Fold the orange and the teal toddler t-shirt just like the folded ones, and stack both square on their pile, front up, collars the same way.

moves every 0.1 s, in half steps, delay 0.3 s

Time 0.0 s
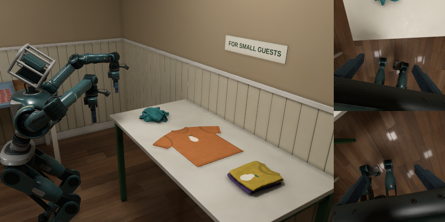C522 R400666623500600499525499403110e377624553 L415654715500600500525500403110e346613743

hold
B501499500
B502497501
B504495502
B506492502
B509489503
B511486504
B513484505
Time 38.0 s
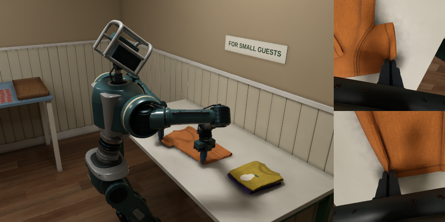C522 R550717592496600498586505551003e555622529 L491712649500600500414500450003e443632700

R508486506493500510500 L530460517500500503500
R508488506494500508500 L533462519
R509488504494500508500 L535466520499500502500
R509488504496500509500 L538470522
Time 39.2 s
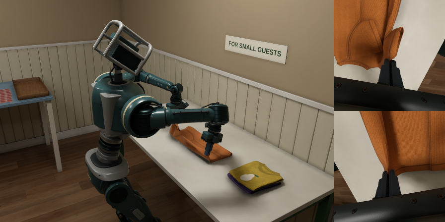C522 R555709595476596486583528548003e555624536 L513690661495600497414494450002e451623698

R510502507494500508500 L544514524500500503500e534504483
R511504505496500509500 L541518525
R511504505496500509500 L540522524499500502500
R509506504493500510500 L538528522
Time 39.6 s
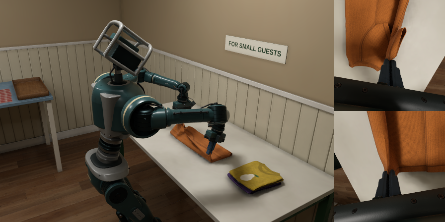C522 R558708596470593481580536548003e554626541 L523690667493600496414492450002e458624695

R508510506493500510500 L536534521499500502500
R508510506496500509500 L532538521
R508512503495500511500 L527542517499500502500
R506510502493500510500 L522544514
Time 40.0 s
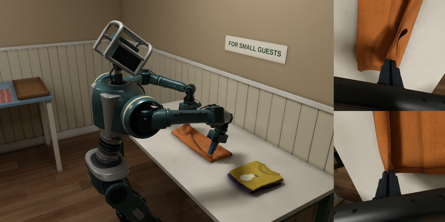C522 R560709597463590478578543546003e553630547 L532695672491599495414490450002e465626690

R503512502493500510500 L517546510499500502500
R503512502494500508500 L511548508
R502512501495500506500 L508542506500500503500
R500510500495500506500 L505532504
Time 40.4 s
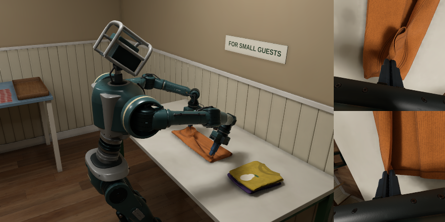C522 R562711598457587475575550544003e550635554 L538703676490599494414488450002e471632685

L503518500
hold
hold
R501500498500500500510 L498500499500500500510
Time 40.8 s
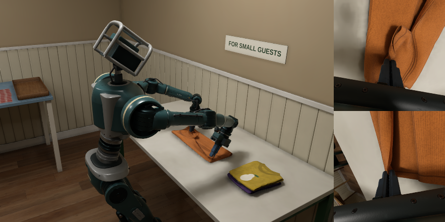C522 R562714599451582471571557541003e546640560 L540713677488599494415486450002e475638680

R500500500502500501507 L500500500500500500508
R500500500
R500500500500500500500
hold
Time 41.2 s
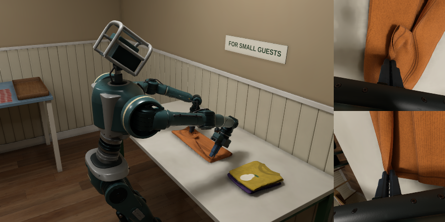C522 R562714599451582470571557541004e546640561 L541714677488599494415487450002e475638680

hold
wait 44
R500500500500500500510 L500500500500500500510
hold
hold
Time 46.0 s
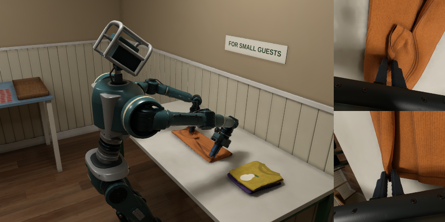C522 R562714599451582471571557542010e546640560 L541714677488599494415487450010e475638680

hold
R500500500500500500511 L500500500500500500510
hold
hold
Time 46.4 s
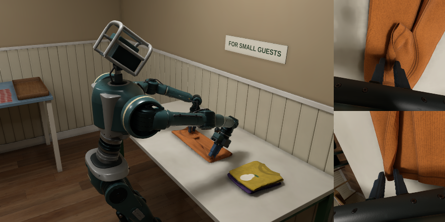C522 R562714599451582471571557542020e546640560 L541714677488599494415487450020e475638680

hold
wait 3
R511488505502500497503 L503484502500500500503
R521472512503500492508 L506468505500500500508
R524458515507500487500 L509456504
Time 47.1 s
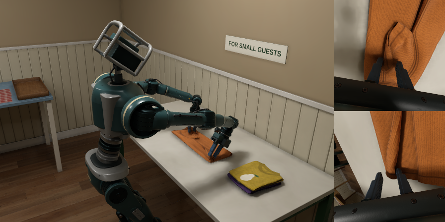C522 R562714599451582471571557542031e546640560 L541714677488599494415487450030e475638680

R519454514511498485500 L506450505501502498500
R515454511514494481500 L503448507501506496500
R509454509516492477503 L499450509502508494504
R502454511516492477500 L495456511502510494500
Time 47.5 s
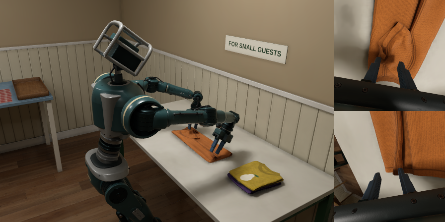C522 R566709601455585473574552543039e547636560 L542708678488599494415487450038e476635680

R499456512516492477500 L492458514505510494500
R497458515516490477500 L487460518505510494500
R497460518516490477503 L483462520502508494503
R496460522516490477500 L478466524502508494500
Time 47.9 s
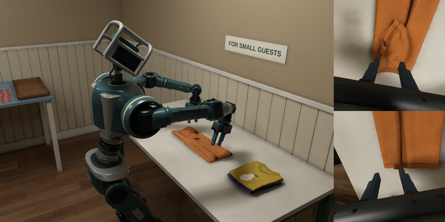C522 R568698604473595483578532553042e552624549 L541696680493600496411492456042e472629684

R494464523516492477500 L475470524503510492500
R493472520513494482500 L478478521502508494500
R497480515509494487500 L482484514502506497500
R500490507506496492500 L490492507
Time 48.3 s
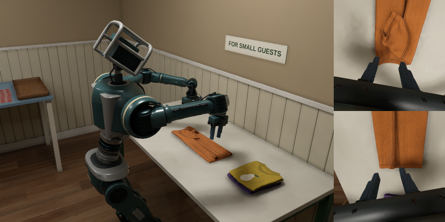C522 R567689608492599494578510562045e553614542 L537688685498600499408498462045e465624690

hold
R500500500
hold
R499502502499500502504 L500502500500502500504
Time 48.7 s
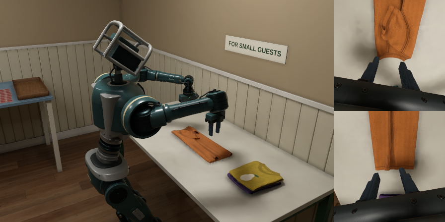C522 R566685610501600500576499565045e553610539 L534685687500600501406501465045e460622694

R500506500 L500504500500516500500
R503510500500502500506 L498508499500534500507
R506516499500504500500e499500504 L500514497500550500500
R506520502500504500505 L498518496499564502505
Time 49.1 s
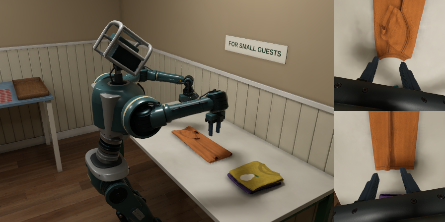C522 R566685611500600500576500565049e553610539 L534685687500600501405501467049e460622694

R506520502500504500500 L498518496499570502500
R506520499500504500506 L498518496500570500506
R504520501500504500500 L498518496500570500500
R504520501500504500505 L498518496500570500505
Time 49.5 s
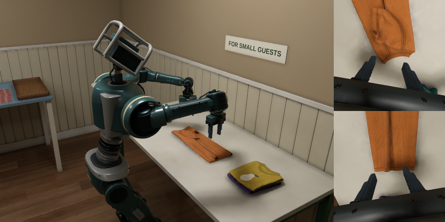C522 R567689611500600500578500563060e553610540 L533688687500600501400500508060e460624694

R506520502500504500500 L498518496500570500500
R506520502500504500506 L495518496500570500506
R504520501500504500500 L495518496499570502500
R504520501501504498503 L498520496499570502503
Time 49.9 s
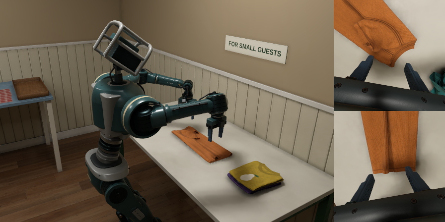C522 R568693611500600500579500561071e553613541 L533692686500600501418500558071e459626694

R504520501501504498500 L498520496500570500500
R506520499500504500504 L498520496500570500504
R506520499500504500500 L497520498500570500500e500502500
R506520502500504500504 L498518496500568500504
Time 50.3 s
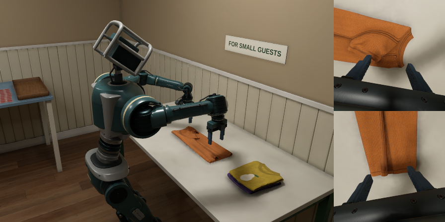C522 R569698611501600500581500558080e553616542 L532697685500600500459500591080e459628694

R506520502500504500500 L498518496500570500500
R504520501500506500503 L496520495500570500503
R504520501 L498520496500570500500
R504518501500504500504 L498520496499570502504
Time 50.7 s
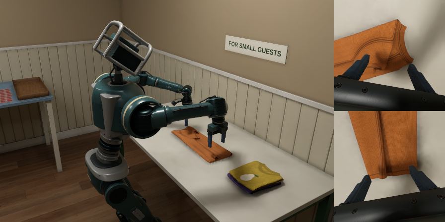C522 R571702611500600500583500556088e553618543 L532701684500600501511499599088e459629694

R504520501500504500500 L496522495500570503500
R504520501500504500500 L497520498500566500500
R503516500 L497518498500556500500
R503512500500502500500 L497516498500542500500
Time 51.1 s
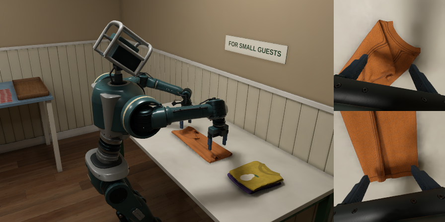C522 R572706611500600500585500553095e553621545 L531705683500600500560500580095e459631693

R503522500 L500522497500524500500
R502532501 L500530500
R500534500 L500532500
R500530500 L500530500
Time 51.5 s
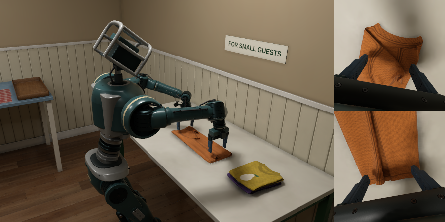C522 R572710611500600500586500551095e553623546 L531709683500600501586499552095e459633693

R500524500 L500524500
R500518500 L500520500
R500514500 L500514500
R500508500 L500508500
